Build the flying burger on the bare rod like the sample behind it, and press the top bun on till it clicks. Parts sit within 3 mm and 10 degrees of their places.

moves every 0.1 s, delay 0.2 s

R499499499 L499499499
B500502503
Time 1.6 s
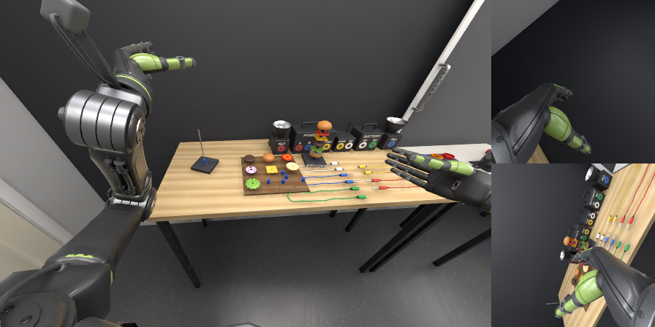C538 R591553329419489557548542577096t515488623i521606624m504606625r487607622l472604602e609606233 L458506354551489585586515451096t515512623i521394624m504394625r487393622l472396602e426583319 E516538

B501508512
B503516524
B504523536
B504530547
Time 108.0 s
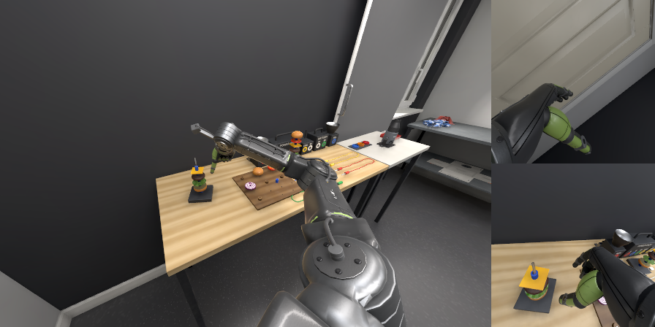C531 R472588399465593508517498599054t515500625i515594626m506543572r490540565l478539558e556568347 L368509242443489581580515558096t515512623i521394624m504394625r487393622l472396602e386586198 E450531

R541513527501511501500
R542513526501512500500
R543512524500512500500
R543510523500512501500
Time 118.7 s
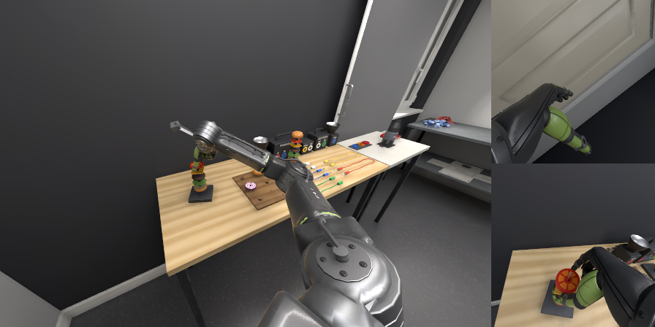C531 R453585395461592506511498599037t515509624i515576626m506545563r490543556l478542551e538571350 L368509242443489581580515558096t515512623i521394624m504394625r487393622l472396602e387586198 E450531

R544501502500505500500t500501500i500506500m500498507r500499505l500499503
R548509506499507500500m500499507r500499503l501498506e543487490
R549515509499509499500t500503500m500500505r500501505
R549518511499511499500l500500503
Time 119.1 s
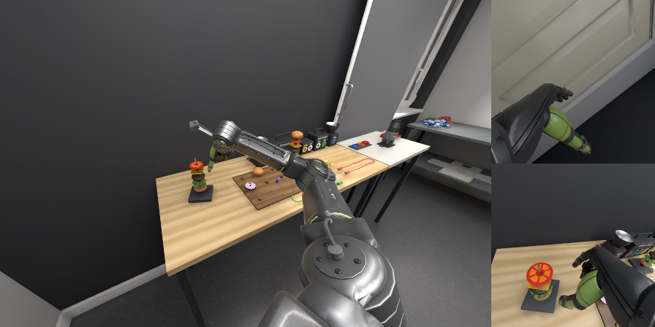C531 R471586396462592509517498598043t515507624i515585626m506543571r490541560l478540555e555568347 L368509242443489581580515558096t515512623i521394624m504394625r487393622l472396602e386586198 E450531

R547519512500512499500r500501503l500500502
R547518512500513499500m500500501r500500502
R548517510500514500500
R549515509500514499500
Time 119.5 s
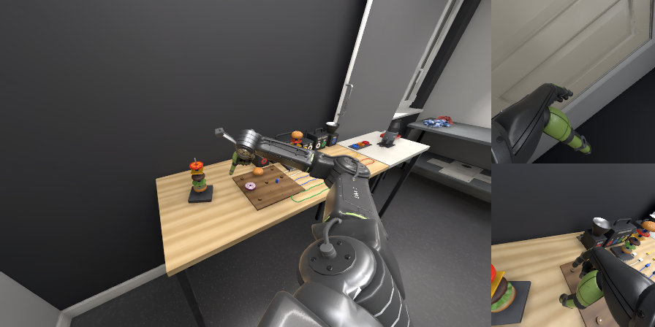C531 R492595402465593515535498594042t515508624i515585626m506544574r490541564l478539559e570561340 L368509242443489581580515558096t515512623i521394624m504394625r487393622l472396602e386586198 E450531

R550514508499514499500r500499501
R550513509499514499500
R549513509500512499500
R550514509500512499500
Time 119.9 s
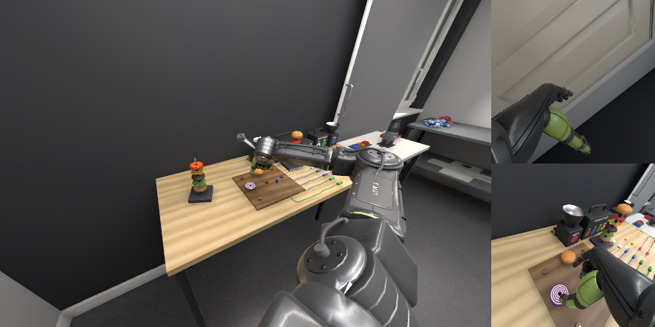C531 R514602407470593521554499584042t515508624i515585626m506543574r490540566l478539559e580551334 L368509242443489581580515558096t515512623i521394624m504394625r487393622l472396602e386586198 E450531

R548514509500511499500
R543514509500508499500
R533511507500505500500
R522507505500504500500
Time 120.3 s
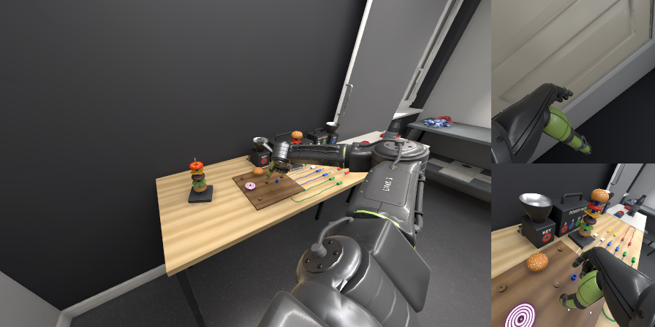C531 R535608411474593525566498575042t515508624i515585626m506543574r490540566l478539559e584543329 L368509242443489581580515558096t515512623i521394624m504394625r487393622l472396602e386586198 E450531

R511503502
R503500500
hold
hold
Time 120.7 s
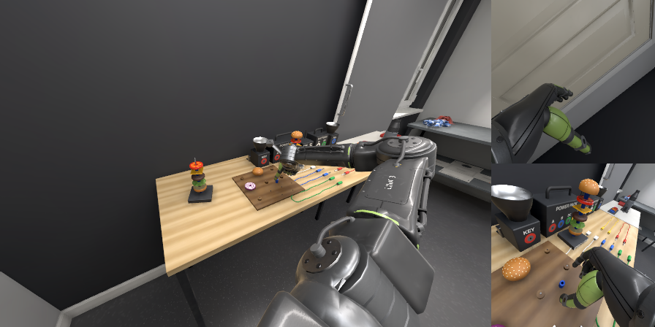C531 R542611413475593526569498572042t515508624i515585626m506543574r490540566l478539559e585542328 L368509242443489581580515559096t515512623i521394624m504394625r487393622l472396602e386586198 E450531

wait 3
R499501500t500504500i500497500
R497504501
R497505501t500504500i500496500
R498505501t500504500i500496500
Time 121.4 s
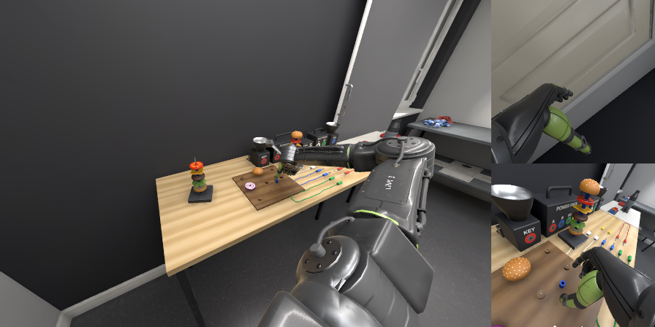C531 R541612414475593526569498573037t515511624i515583626m506543574r490540566l478539559e584543328 L368509242443489581580515559096t515512623i521394624m504394625r487393622l472396602e386586198 E450531

R498505501i500496500
R498505501t500503500i500495500
R498505500t500504500i500495500
R498505500t500504500i500494500
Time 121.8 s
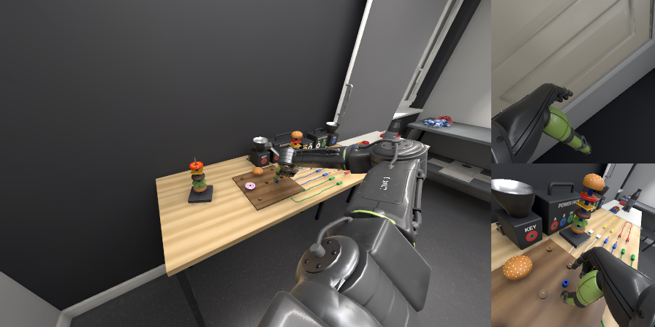C531 R540615415475593526569498573032t515514624i515578626m506543574r490540566l478539559e583545330 L368509242443489581580515559096t515512623i521394624m504394625r487393622l472396602e386586198 E450531

R498505500t500504500i499494500
R499505500t500504500i500494500
R500504499t500504500i500493500
R500504499t500504500i500493500
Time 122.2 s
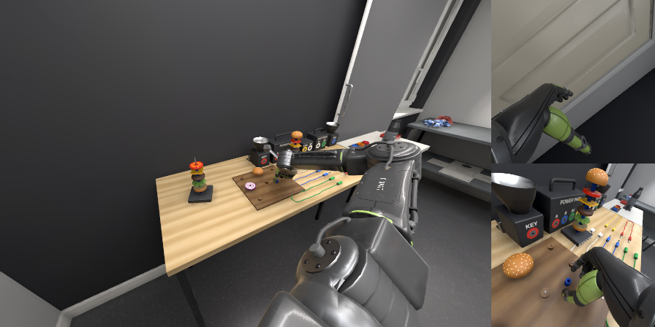C531 R539618415475593526569498573023t515519624i515571626m506543574r490540566l478539559e583547331 L368509242443489581580515559096t515512623i521394624m504394625r487393622l472396602e386586198 E450531

R499503499t500505500i500493500
R500503499t500505500i500493500
R500502499t500505500i501493500
R500502499t500505500i501493500
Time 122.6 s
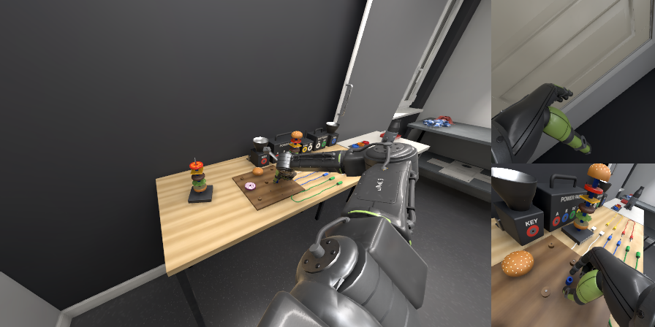C531 R539620415475593526569498573014t515524625i515563626m506543574r490540566l479539559e582547331 L368509242443489581580515559096t515512623i521394624m504394625r487393622l472396602e386586198 E450531

Rt500505500i501493500
Rt500505500i501493499
Rt500505500i501494499
Rt500503499
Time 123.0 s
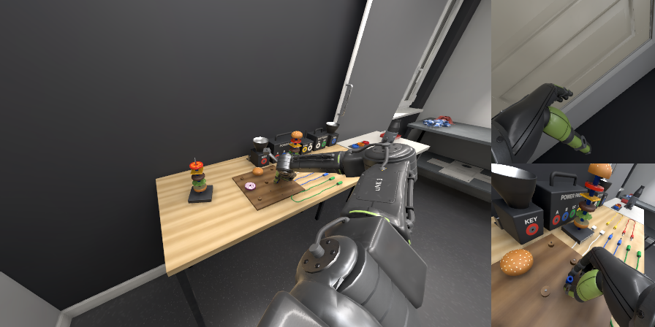C531 R539621415475593526569498573005t515529625i516555626m506543574r490540566l479539559e582548331 L368509242443489581580515559096t515512623i521394624m504394625r487393622l472396602e386586198 E450531

Rt500505498i501494498m500500498r500500498l500500499
Rm500500497r500500497l500500498
Rt500504499i500495498m500500497l501500497
Rm500500497r500501498
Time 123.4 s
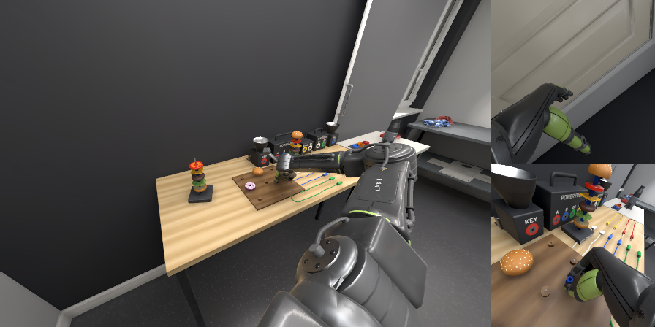C531 R539621415475593526569498573004t515529624i517554626m506544572r490540564l478539558e582548331 L368509242443489581580515559096t515512623i521394624m504394625r487393622l472396602e386586198 E450531

R500497499
R500490499
R498481498
R491473496500498500500
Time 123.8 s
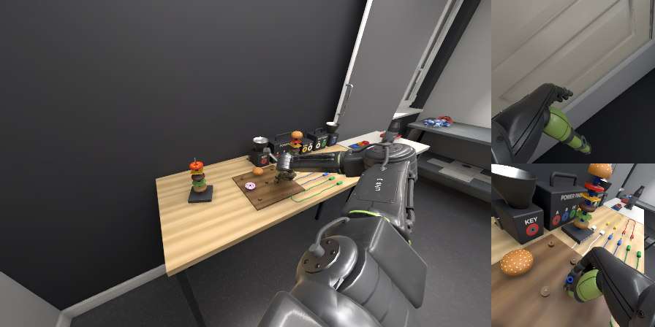C531 R539619415475593526569498573005t515529625i516553626m506544570r490541562l479539556e582547331 L368509242443489581580515559096t515512623i521394624m504394625r487393622l472396602e386586198 E450531

R481468495500496500500
R469469492500495500500
R460473489500493500500
R456476489500491500500
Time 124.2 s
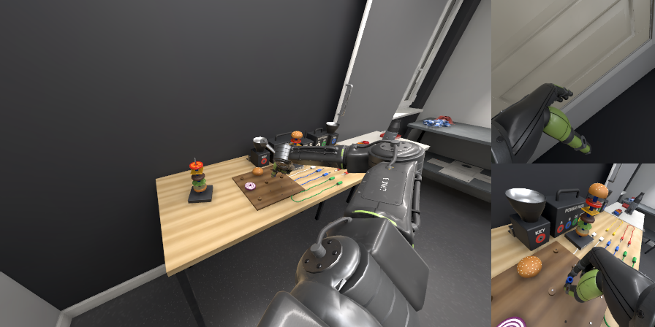C531 R531607413474593525565498576005t515529625i516553626m506544570r490541562l479539556e582547331 L368509242443489581580515559096t515512623i521394624m504394625r487393622l472396602e386586198 E450531

R454478489500490500500
R454479488500489500500
R454480488500489500500
R454479489500489500500
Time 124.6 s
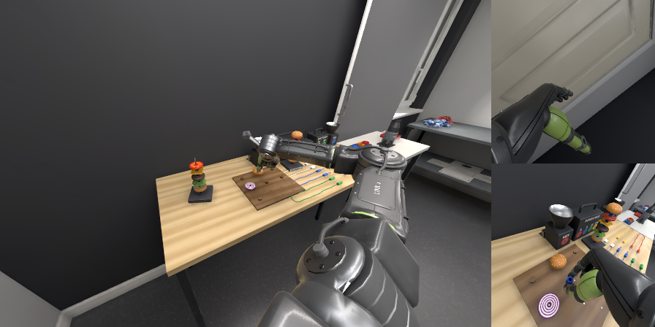C531 R511598408471593520553498585005t515529625i516553626m506544570r490541562l479539556e577554336 L368509242443489581580515559096t515512623i521394624m504394625r487393622l472396602e386586198 E450531

R455477489501488500500
R456475489501488500500e471515515
R457474489500488500500
R458473489500488500500
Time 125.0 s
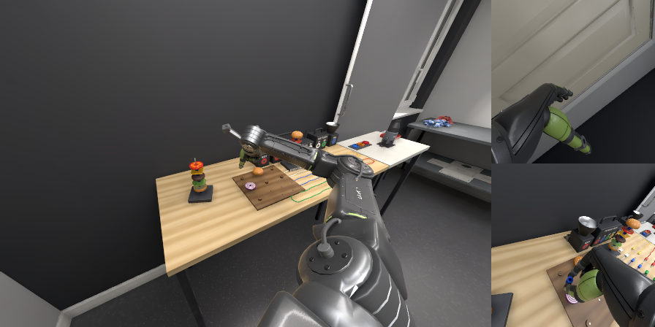C531 R491588404468593515538498593005t515529625i516553626m506544570r490541562l479539556e565564343 L368509242443489581580515559096t515512623i521394624m504394625r487393622l472396602e386586198 E450531

R458473488500489501500
R457471489500490501500
R458472489501491500500
R459475489501492500500t501505499i501497499r500500499l500501499
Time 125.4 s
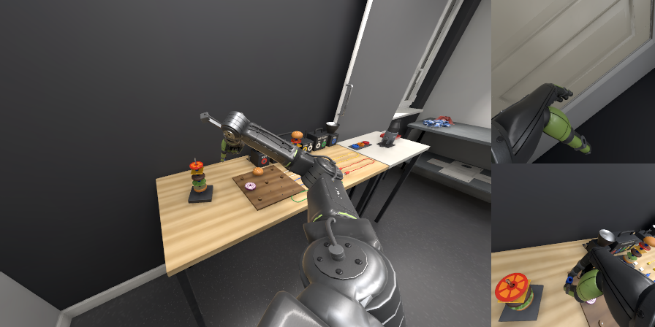C531 R472577399465593509521499598005t515529625i516553626m506544570r490541562l479539556e549567349 L368509242442489581580515559096t515512623i521394624m504394625r487393622l472396602e386586198 E450531

R461479489500493500500
R470484492500495500500
R480489494
R491495496
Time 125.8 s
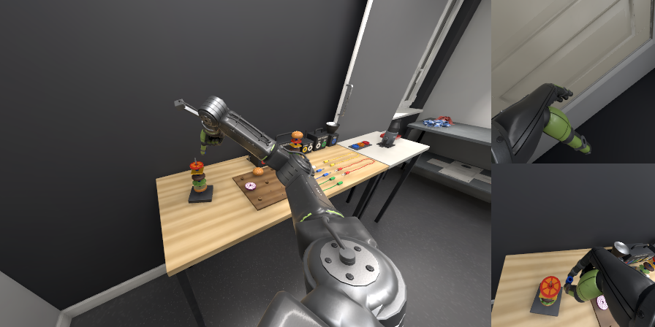C531 R456568395465594505511499599004t516529624i517554626m506544570r490541561l479540555e532565351 L368509242442489581580515559096t515512623i521394624m504394625r487393622l472396602e387586198 E450531

R498498498501500501500
R501499499
hold
hold
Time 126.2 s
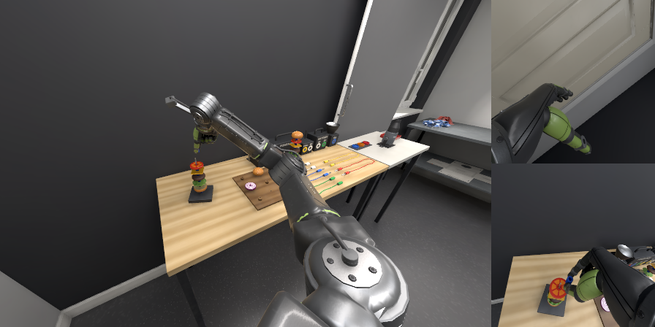C531 R453567394464593506510498599004t516529624i517554626m506544570r490541561l479540555e530565351 L368509242443489581580515559096t515512623i521394624m504394625r487393622l472396602e387586198 E450531

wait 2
R496501500
R492504501
R491507500
R493508500e497500500
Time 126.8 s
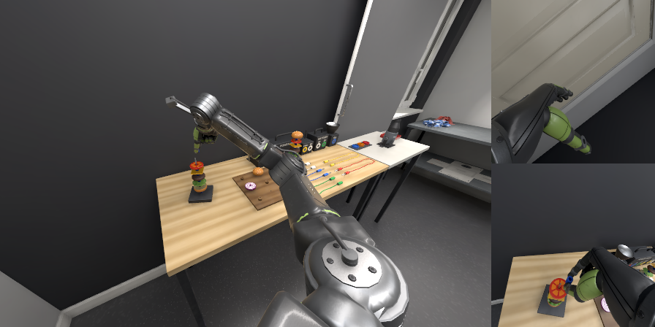C531 R452568395464593506510498599004t516529624i517554626m506544570r490541561l479540555e528566351 L368509242443489581580515559096t515512623i521394624m504394625r487393622l472396602e387586198 E450531

R496508500500500500500
R499508500
R500507499
R501505499
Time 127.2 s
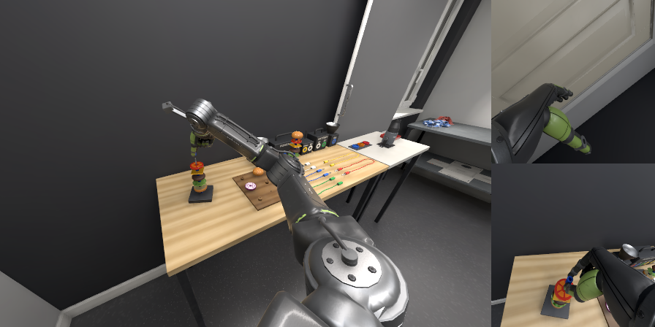C531 R449572395464593505510498599004t516529624i517554626m506544570r490541561l479540555e528567351 L368509242443489581580515559096t515512623i521394624m504394625r487393622l472396602e387586198 E450531

R501504499
R500503499
hold
R501499498
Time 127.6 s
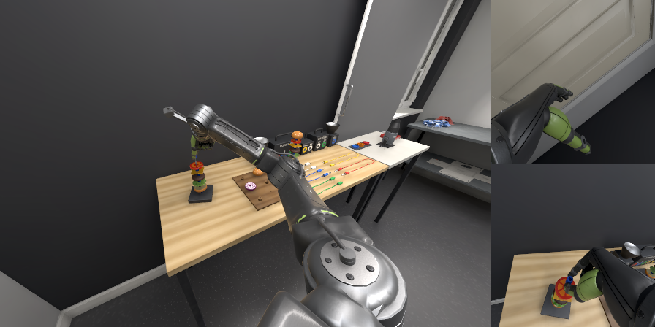C531 R449575395464593505510498599004t516529624i517554626m506544570r490541561l479540555e529568351 L368509242443489581580515559096t515512623i521394624m504394625r487393622l472396602e387586198 E450531

hold
hold
R500504499
R500510499
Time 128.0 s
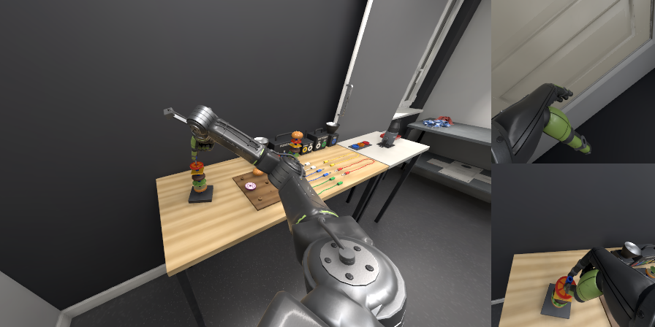C531 R449575395464593506510498599004t516529624i517554626m506544570r490541561l479540555e529568351 L368509242443489581580515559096t515512623i521394624m504394625r487393622l472396602e387586198 E450531

R500513499
R501511499
R501508499
R500504499
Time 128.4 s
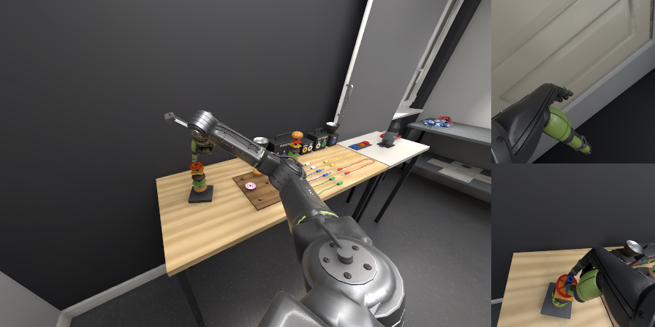C531 R449580395465593506510498599004t516529624i517554626m506544570r490541561l479540555e531570351 L368509242443489581580515559096t515512623i521394624m504394625r487393622l472396602e387586198 E450531

hold
hold
hold
Rt500502499i500498499
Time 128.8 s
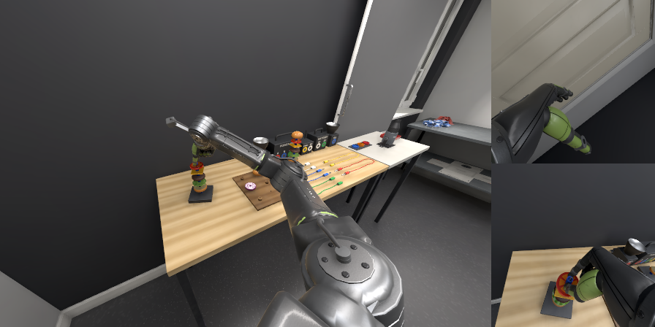C531 R449582396464593506510498599004t516529624i517554626m506544570r490541561l479540555e531571351 L368509242443489581580515559096t515512623i521394624m504394625r487393622l472396602e387586198 E450531

R502497498t500499500i500499500
R509496497t500498500i500502500
R519495497t500496500i500504500
R529495498t500490500i499515499m500500501r500500501l500500501
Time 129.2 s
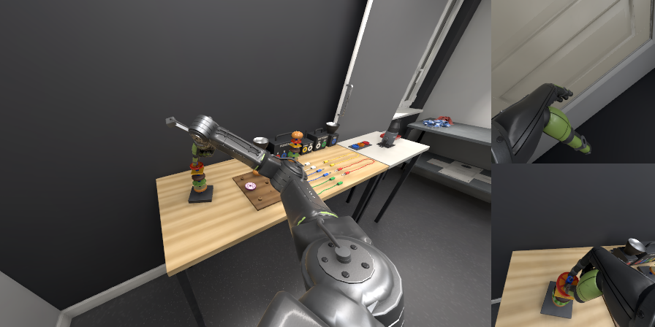C531 R450581395464593506510498599006t516528624i517555626m506544570r490541561l479540555e532571350 L368509242443489581580515559096t515512623i521394624m504394625r487393622l472396602e387586198 E450531

R536496500500501500500t500480500i499526500m500500503r500500502l500500502
R541503508500504500500t500471500i499533500m500500502r500499503
R543511517500507500500t499473500i499530500m500500502r500499503l500500502
R542517523500509501500t500486499m500500502
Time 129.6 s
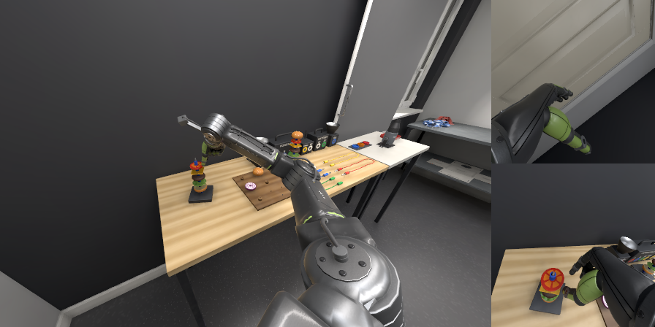C531 R463580396464593506512498599030t516514625i516574626m506543571r491541563l479540557e546570349 L368509242443489581580515558096t515512623i521394624m504394625r487393622l472396602e387586198 E450531

R540520526500511501500r500500502
R539520527500512500500t500501500l500499501e525493492
R539519526500512500500m500500501
R541518524500512500500
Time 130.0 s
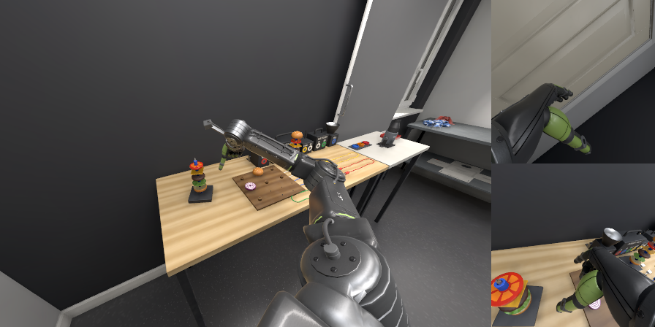C531 R481589407465593512526498596061t515495624i515599626m506543573r491540566l479540558e559568345 L368509242443489581580515558096t515512623i521394624m504394625r487393622l472396602e386586198 E450531

R542517523500512500500l500500501
R544516523500512501500
R544516522500511501500
R541515521501510500500
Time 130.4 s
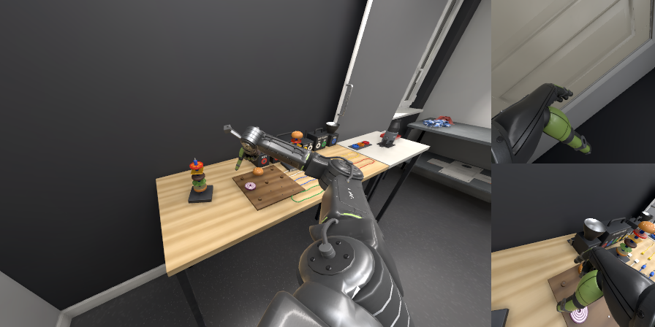C531 R499597418467593517543499590061t515495624i515599626m506543574r491540566l478539559e567564342 L368509242443489581580515558096t515512623i521394624m504394625r487393622l472396602e386586198 E450531

R537514520501508500500
R528511517500506500500
R518508512
R509504505
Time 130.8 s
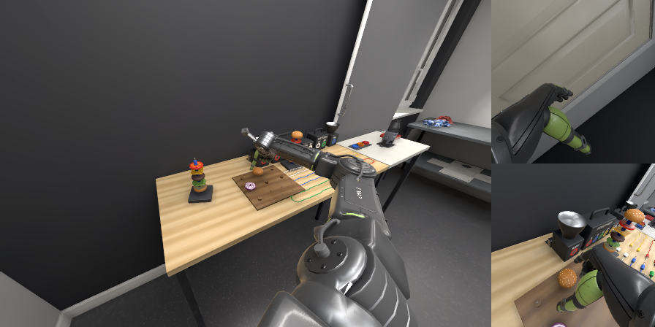C531 R517604428469592522555499583061t515495624i515599626m506543574r491540566l478539560e571562340 L368509242443489581580515558096t515512623i521394624m504394625r487393622l472396602e386586198 E450531

R503500500501501500500
hold
hold
hold
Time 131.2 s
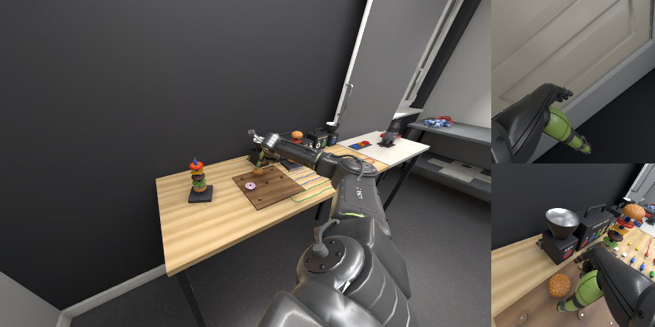C531 R520606431469592523557499582061t515495624i515599626m506543574r491540566l478539560e571563340 L368509242443489581580515559096t515512623i521394624m504394625r487393622l472396602e386586198 E450531

R496506501t500505500i500496500
R492514504
R492518504
R494516503t500504500i500497500
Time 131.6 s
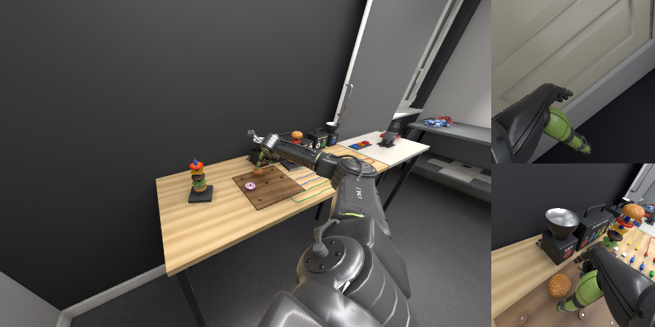C531 R519608431469592523557499582057t515498625i515596626m506543574r491540566l478539560e569565341 L368509242443489581580515559096t515512623i521394624m504394625r487393622l472396602e386586198 E450531

R496513501t500504500
R498510500t500504500i500497500
R499505499t500504500i500497500
R499501499t500504500
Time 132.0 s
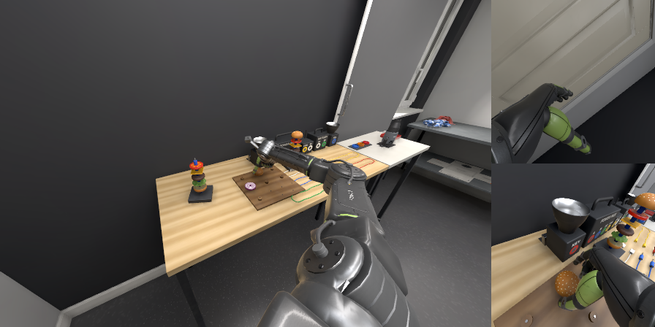C531 R517616433469592523557499582050t515503625i515592626m506543574r491540566l478539560e566568342 L368509242443489581580515558096t515512623i521394624m504394625r487393622l472396602e386586198 E450531

Rt500504500i500497500
R500499499t500504500
Rt500504500i500497500
Ri500497500
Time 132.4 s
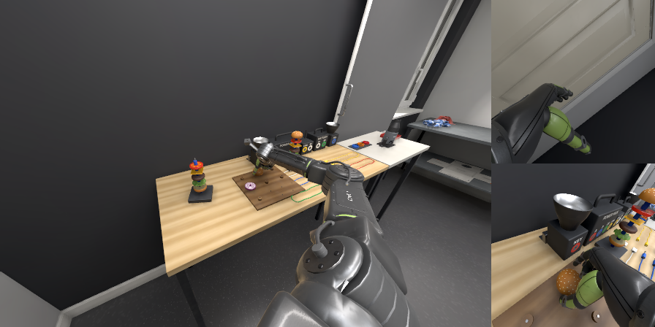C531 R516617433470592523557498582044t515507625i515589626m506543574r491540566l478539560e566569342 L368509242443489581580515559096t515512623i521394624m504394625r487393622l472396602e386586198 E450531

Rt500503500
Rt500503500i500497500
Rt500503500i500497500
Rt500503500i500497500
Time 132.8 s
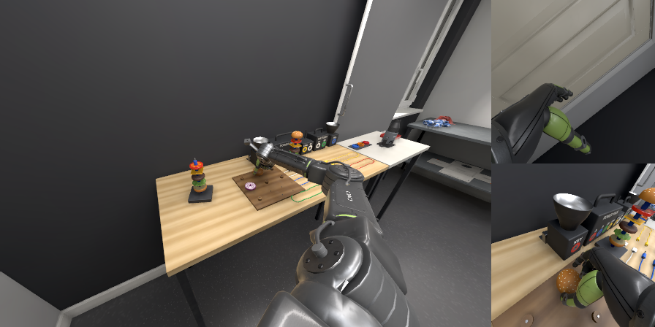C531 R516617433469592523557498582038t515511625i515585626m506543574r491540566l478539560e566569342 L368509242443489581580515559096t515512623i521394624m504394625r487393622l472396602e386586198 E450531

Rt500498500i500497500
Rt500498500i500497500
Ri500496500
Ri500495500
Ri500495500
Ri500494500
R500496498t500503500i500496499
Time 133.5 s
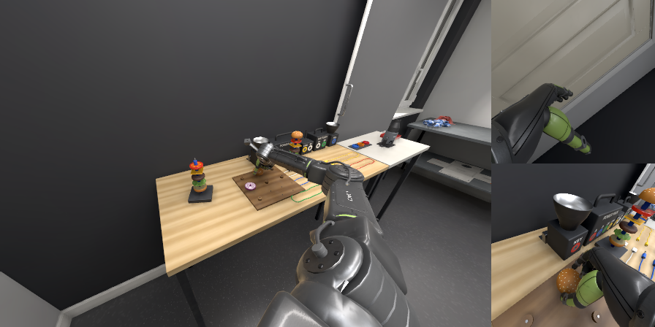C531 R516617433469592523557498582036t515510625i515578626m506543574r491540566l478539560e566569342 L368509242443489581580515559096t515512623i521394624m504394625r487393622l472396602e386586198 E450531

R500489498t501510499i501492498m500500498r499500498l501500498
R499480498t501517498i502487497m500500497r500500497
R492471493500498499500t501517498i502485497m500500497r500500497l501500497
R483465487500496499500t500513498i501487498m500500497r500500497
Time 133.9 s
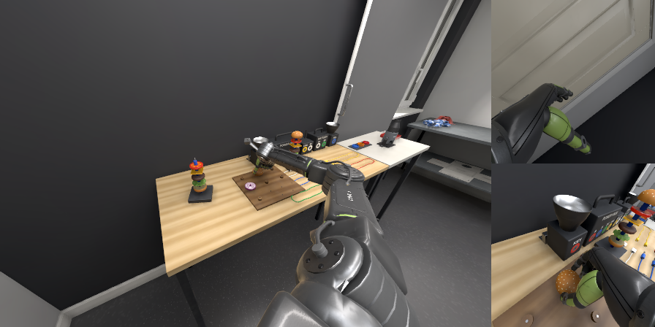C531 R516614433469592523557498582027t516516624i516571625m506543573r490540565l479539559e566568342 L368509242443489581580515558096t515512623i521394624m504394625r487393622l472396602e386586198 E450531

R473465480500494500500t499499501i498504502m500500503r500500502l500500502
R465469475500492500500t499498502i498505503
R461472473500491500500t499499502i498503502e492499504
R460474472500490500500t500503501i500498501
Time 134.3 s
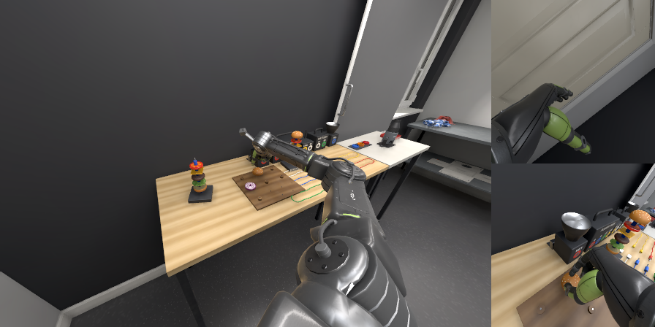C531 R507601427468593521551498586011t516527623i516563624m507543572r490540564l479539558e565566343 L368509242443489581580515559096t515512623i521394624m504394625r487393622l472396602e386586198 E450531

R461474472500489500500t500506500i501495500
R461474472500488500500t500506500i501495500
R461473473500488500500t500506500i501494500
R462471473500488501500t500505500i500495500
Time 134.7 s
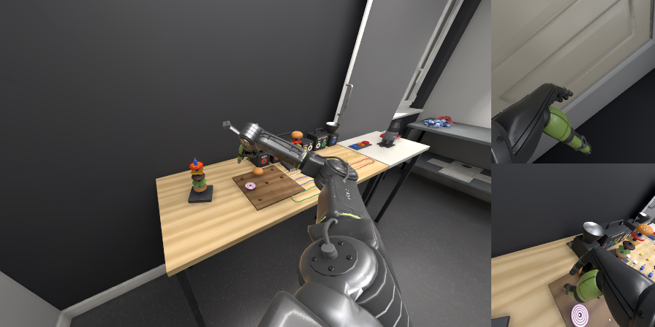C531 R490589415466593516537498593007t515530625i516562626m507543574r490540566l479539559e559567345 L368509242443489581580515559096t515512623i521394624m504394625r487393622l472396602e386586198 E450531

R463468473500489501500t500505500i500495500
R464468474500490500500t499505500i500495500
R465470476500491500500t500505500i501495500e469494508
R467474477500493500500t500505500e469491507
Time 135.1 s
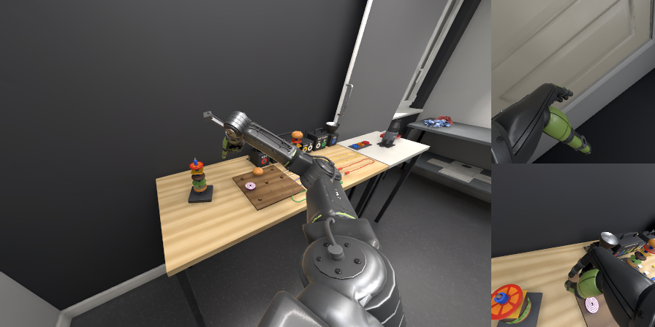C531 R473577403463592510521498598000t515536625i516555626m507543574r490540566l479539559e547567349 L368509242443489581580515559096t515512623i521394624m504394625r487393622l472396602e386586198 E450531

R473480481500495500500t501504499i501495499
R481488486500497500500t501510496i502489496m500500498r500500499l500500499
R491494493m500500497r500500497l500500497
R498498497t500505498i500495498m500500497
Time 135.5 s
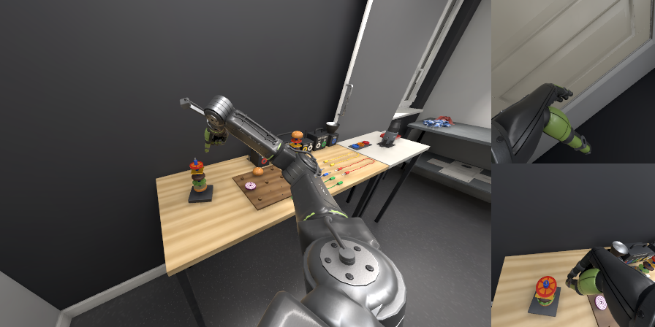C531 R460567395463593506511498599000t515540625i517552626m507543574r490540566l479539559e537565351 L368509242443489581580515559096t515512623i521394624m504394625r487393622l472396602e387586198 E450531

Rt500505499m500500497r500500497l501500497
Rt500504499m500500497r500501498l500501498
Rm500500497
R500499499i501496499r499501499
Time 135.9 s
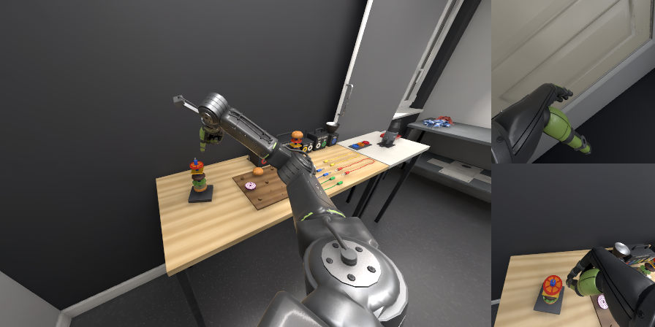C531 R458566394463593506511498599000t515540624i517551625m507544570r490540562l479539556e536565351 L368509242443489581580515558096t515512623i521394624m504394625r487393622l472396602e386586198 E450531

hold
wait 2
R506503502t500499500i500501500m500500501
R514507507t499481502i498520503m500500503r500500502l500500501
R524513512500503500500t500461501i498540502m500500505r500499504l501498503
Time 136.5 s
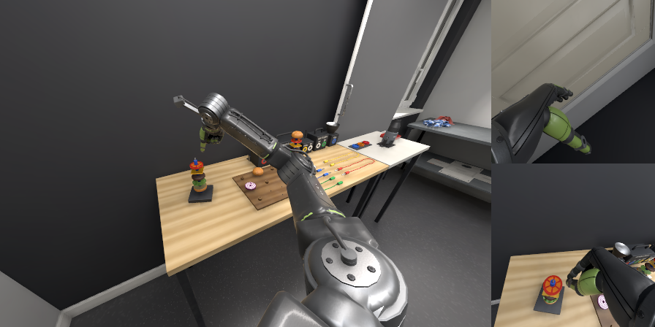C531 R459567394463593506511498599000t515540624i517552626m507544568r490541561l478540555e537565351 L368509242443489581580515559096t515512623i521394624m504394625r487393622l472396602e387586198 E450531

R531517516500505500500t501457499i499544499m500500505r500499505l501499504
R535520519500507500500t501471498i500529497m500500502r500500502l501499503
R537522520500509501500m500500502r500500502
R537523520500510500500i500503499l500500501
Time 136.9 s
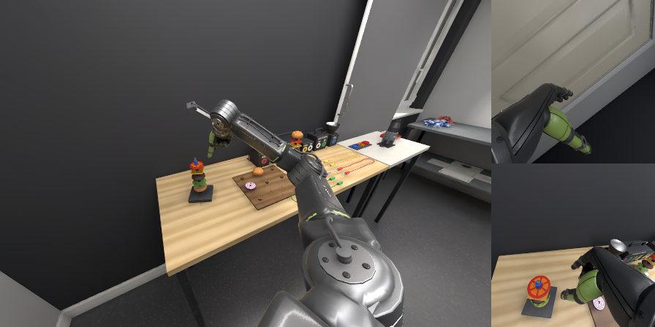C531 R469574400463593508516498599052t515501626i515593627m507543573r490540565l479539558e549567349 L368509242443489581580515558096t515512623i521394624m504394625r487393622l472396602e386586198 E450531

R538522520500510500500
R537522520500510500500t500501500i500500499
R537522520501511500500t500501500
R538522520501512500500
